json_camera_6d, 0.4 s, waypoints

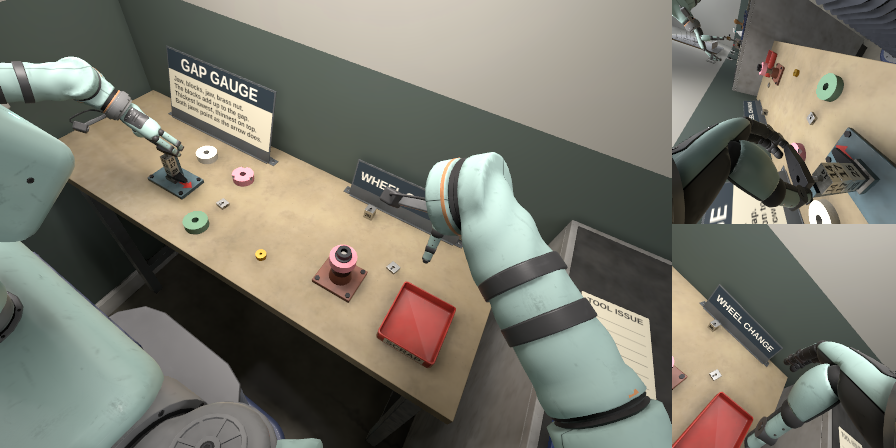R 161 17 533, -8 63 78, 56 -62 56, 81, tips 13 -10 103, 18 89 104, 3 90 105. L -406 -185 833, 15 31 94, -89 -37 26, 50, tips 13 -8 105, 18 -73 105, 4 -68 105. Base. Camera 1507, 8 -63 -78
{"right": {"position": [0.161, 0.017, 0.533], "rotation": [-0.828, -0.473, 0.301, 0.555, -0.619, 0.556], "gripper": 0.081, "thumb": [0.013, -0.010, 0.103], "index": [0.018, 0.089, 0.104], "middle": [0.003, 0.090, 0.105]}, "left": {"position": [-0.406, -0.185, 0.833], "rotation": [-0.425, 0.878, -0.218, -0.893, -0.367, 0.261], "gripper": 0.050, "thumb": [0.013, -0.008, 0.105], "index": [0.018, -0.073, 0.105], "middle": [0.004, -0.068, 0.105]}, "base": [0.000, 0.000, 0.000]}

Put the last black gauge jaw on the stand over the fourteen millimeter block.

{"right": {"position": [0.161, 0.017, 0.533], "rotation": [-0.828, -0.474, 0.300, 0.556, -0.619, 0.556], "gripper": 0.081, "thumb": [0.013, -0.010, 0.103], "index": [0.018, 0.089, 0.104], "middle": [0.003, 0.090, 0.105]}, "left": {"position": [-0.407, -0.181, 0.838], "rotation": [-0.433, 0.875, -0.218, -0.889, -0.373, 0.266], "gripper": 0.036, "thumb": [0.014, -0.014, 0.105], "index": [0.017, -0.065, 0.105], "middle": [0.004, -0.070, 0.105]}, "base": [0.000, 0.000, 0.000]}
